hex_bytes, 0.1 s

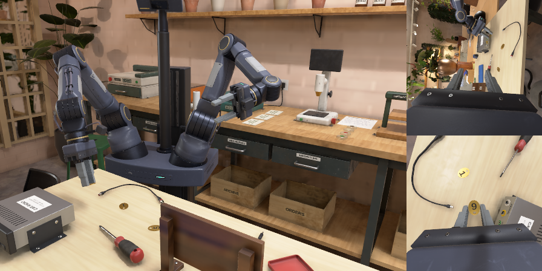R -347 434 915, 23 94 -24, -17 -20 -97, 28. L 47 235 1011, -83 26 -49, 18 96 21, 50. Camera 516, 0 30 95, 100 -1 0

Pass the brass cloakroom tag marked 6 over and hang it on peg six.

84F7FE7DC7DC862750C377EE80686A80384B8D98B7
